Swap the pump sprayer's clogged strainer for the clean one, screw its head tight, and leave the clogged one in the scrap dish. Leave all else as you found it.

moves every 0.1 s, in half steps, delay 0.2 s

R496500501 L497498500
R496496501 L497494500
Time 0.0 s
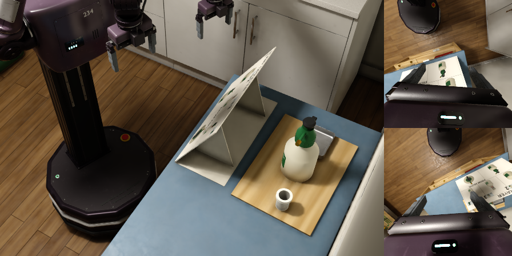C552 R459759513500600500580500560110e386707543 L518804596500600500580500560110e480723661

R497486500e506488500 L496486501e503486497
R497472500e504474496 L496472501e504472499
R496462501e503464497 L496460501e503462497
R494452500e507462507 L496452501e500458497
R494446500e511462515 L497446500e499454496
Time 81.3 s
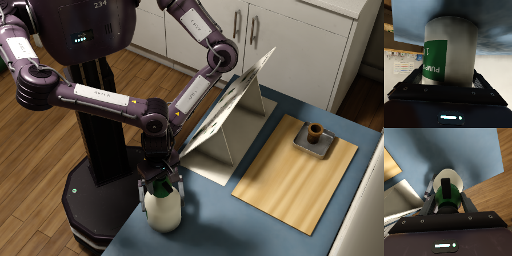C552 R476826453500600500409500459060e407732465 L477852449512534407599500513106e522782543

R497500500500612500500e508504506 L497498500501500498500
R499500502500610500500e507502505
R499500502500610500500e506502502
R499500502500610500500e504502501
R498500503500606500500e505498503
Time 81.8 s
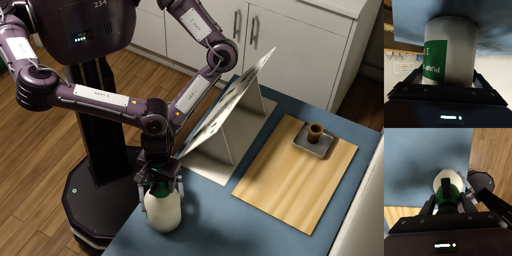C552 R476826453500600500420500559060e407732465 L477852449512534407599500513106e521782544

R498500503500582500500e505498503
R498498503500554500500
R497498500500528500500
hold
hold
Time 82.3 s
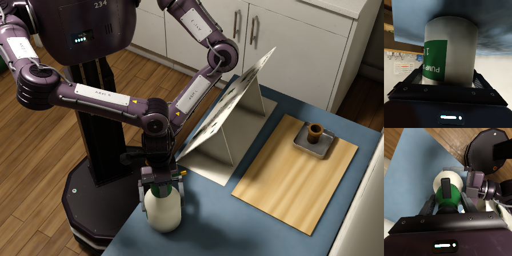C552 R476826453500600500483500598060e407732465 L477852449512534407599500513106e522782544

hold
R498500503500500500521
hold
hold
hold
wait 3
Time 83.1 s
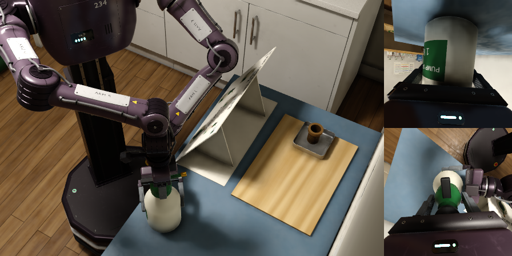C552 R476826453500600500484500599081e407732465 L477852449512534407599500513106e522782543

hold
R496486502500486500497 L499498502500500500500
R496466502500462500500
R496446502500434500500
R496432502500408500500
R496440502500394500500e502440514
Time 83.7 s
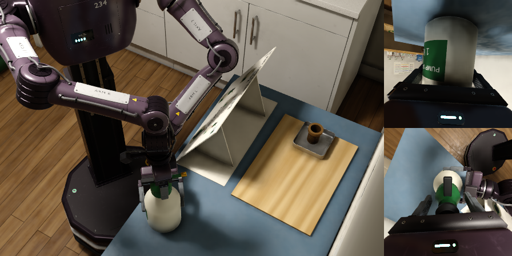C552 R476821453500600500464500593081e406727465 L477852449512534407599500513106e522782544

R497462500500392500500e506450516
R496482502500392500500e508464516
R496494502500390500500
R497498500500390500500
R497498500500390500500
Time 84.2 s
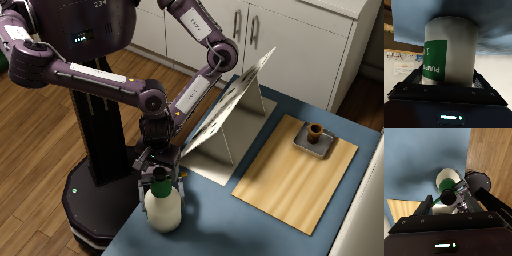C552 R476810453500600500402500518078e407714469 L477852449512534407599500513106e522782544

R496498502498390499500
R496500502498390499500
R497504500500392500500e510498507
R497514500500392500500e508518496
R496530502500390500500e507530490
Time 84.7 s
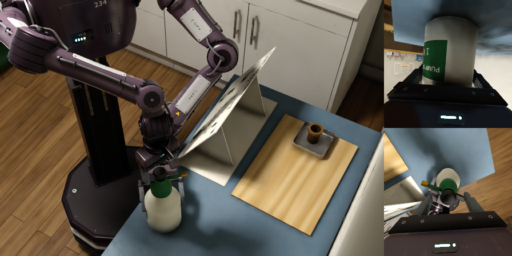C552 R476811453500600500429500430078e408708472 L477852449512534407599500513106e522782544

R496544502500390500500e510540490
R496550502500404500500e511548488
R497548500500428500500e512540494
R499536502500454500500e510530497
R498522503e505526496
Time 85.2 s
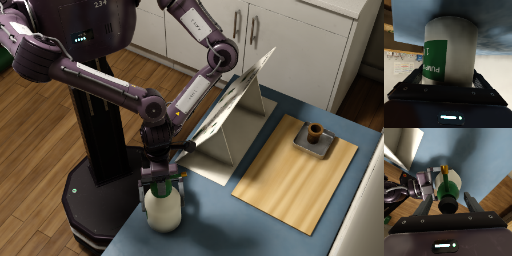C552 R476820453500600500522500402078e410715470 L477852449512534407599500513106e522782544

R496510502498496499460e501518496
R496502502500500500460
R497498500500500500460
hold
R496498502500500500460
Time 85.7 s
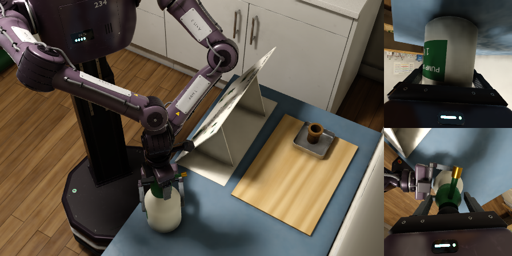C552 R476826453500600500541500409078e411720469 L477852449512534407599500513106e522782544

R496498502500502500460
R496498502500502500490
R496498502501500498490
R496498502501512498490
R496498502500534500500
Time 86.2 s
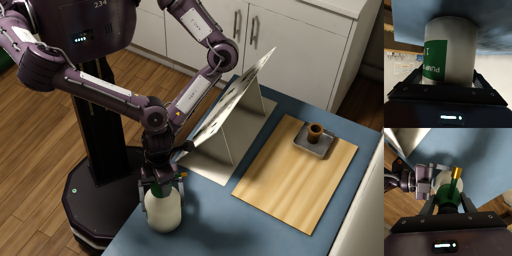C552 R476826453500600500541500409060e410720469 L477852449512534407599500512106e522782544

R499498502500560500500
R499498502500588500500
R496498502500604500500
R496498502501610498500
R496498502501610498500
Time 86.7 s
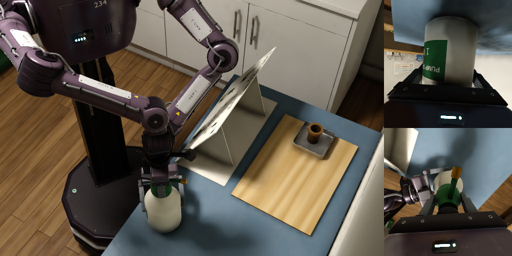C552 R477826453500600500487500401060e409726467 L477852449512534407599500513106e522782544

R496498502500608500500
R498498503500610500500e501526498
R498498503500610500500e501510498
R498498503500608500500e503500500
R498498503500608500500e503504500
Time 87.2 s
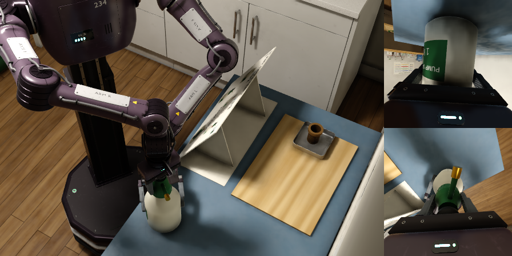C552 R476826453500600500407500462060e407732465 L477852449512534407599500513106e521782544

R498500503500610500500e503504500
R498498503500610500500e507500505
R498498503500610500500e505504503
R499498502500610500500e503504500
R499498502500608500500e504498501
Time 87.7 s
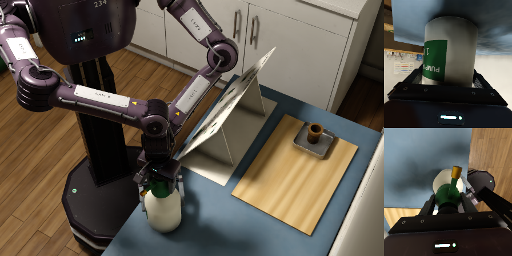C552 R476827453500600500415500553060e407732465 L477852449512534407599500513106e522782544

R496500502500608500500e504504501
R498500503500610500500e503506500
R498498503500610500500e504500501 L496498502
R499498502500610500500e504502501
R499500502500610500500e504502501
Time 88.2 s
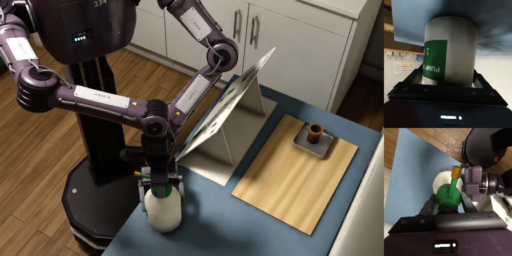C552 R476827453500600500515500599060e407733465 L477852449512534407599500513106e522782544

R497500500500594500500
R497498500500566500500
R497498500500540500518
R497498500500518500500
hold
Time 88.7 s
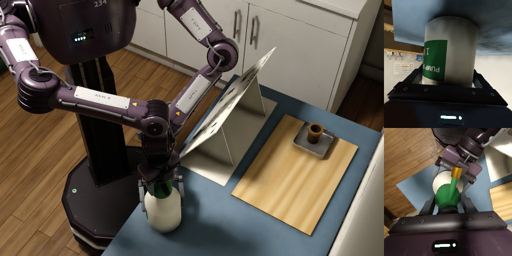C552 R476827453500600500583500556060e407735464 L477852449512534407599500513106e522782544

hold
hold
hold
hold
hold
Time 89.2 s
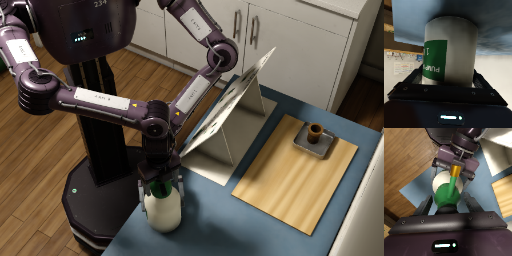C552 R476827453500600500585500552078e407735464 L477852449512534407599500513106e521782543

hold
hold
hold
R495498504
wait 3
R497478500498472499500e502476501
R497454500498442499500e501444506
R496438502500416500500e502430511
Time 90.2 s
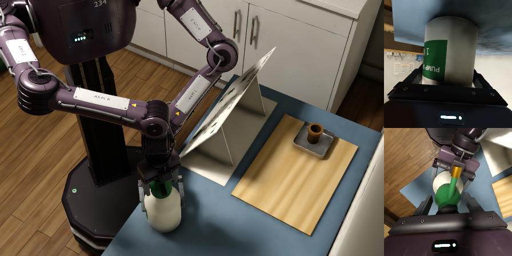C552 R476827453500600500585500552078e406735464 L477852449512534407599500513106e521782544

R495434504502396501500e506434516
R496448502500386500500
R498474503500386500500
R497490500500386500500
R497496500500386500500
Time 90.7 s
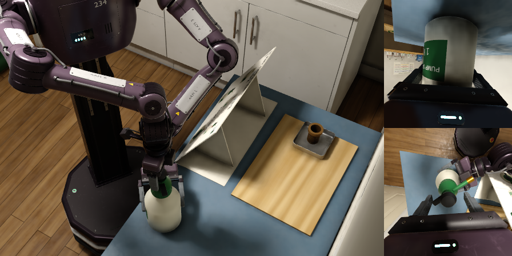C552 R476812454500600500507500600078e406716467 L477852449512534407599500513106e522782544

R496498502500386500500
R496498502498386499500
R497498500498386499500
R497498500500386500500e512488514
R498498503500386500500e507500505
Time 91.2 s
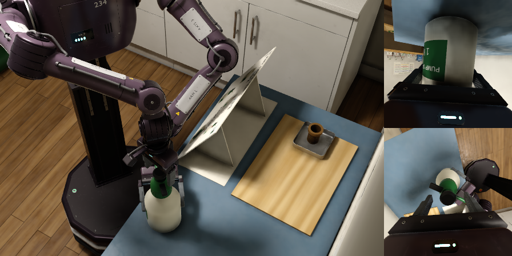C552 R476811453500600500420500560078e407710470 L477852449512534407599500513106e522782544

R496498502498386499500e503504500
R496500502500386500500e504506501
R497498500500384500500e506504502
R496498502500384500500e504504501
R496498502498386499500e504502501
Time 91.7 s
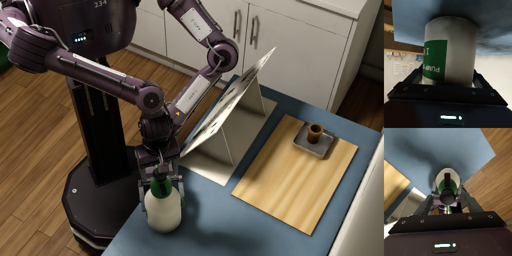C552 R476811453500600500416500446078e408708472 L477852449512534407599500513106e522782544

R496500502498386499500e504504501
R497498500500386500500e504506501
R497498500500386500500e504506501
R498500503500386500500e504504501
R496504502500386500500e504510498
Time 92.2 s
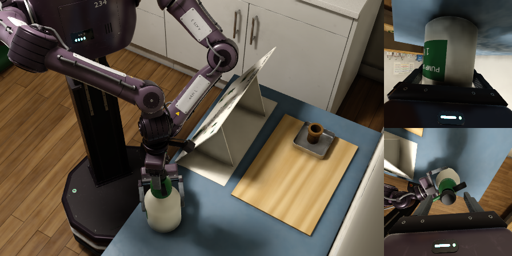C552 R476811453500600500510500401078e408708472 L477852449512534407599500513106e522782544

R496514502500384500500e507514497
R497536500500386500500e514520500
R497554500500390500500e524520507
R498556503500410500500e526522508
R498546503498438499500
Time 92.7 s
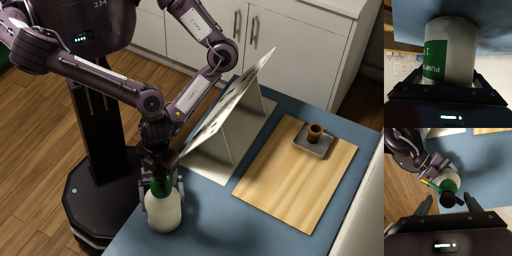C552 R476817453500600500593500464078e411711473 L477852449512534407599500513106e522782544

R497530500498468499500
R494514501500490500460
R496504502500500500460
R497500500500502500460
hold
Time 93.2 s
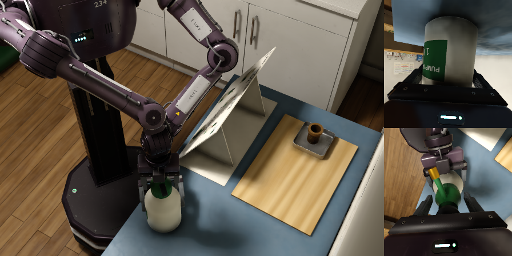C552 R476827453500600500600500504078e414714473 L477852449512534407599500513106e522782544

R496498502500500500460
R496498502500500500490
R496498502500504500490
R496498502500522500490
R496498502500546500500
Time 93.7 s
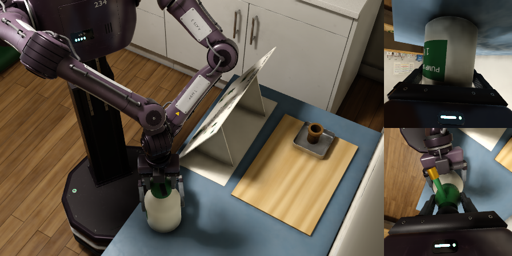C552 R476827453500600500600500502060e414714473 L477852449512534407599500513106e522782544

R499498502500574500500e488536479
R496498502500596500500
R496498502501606498500
R496498502501608498500
R496498502500608500500
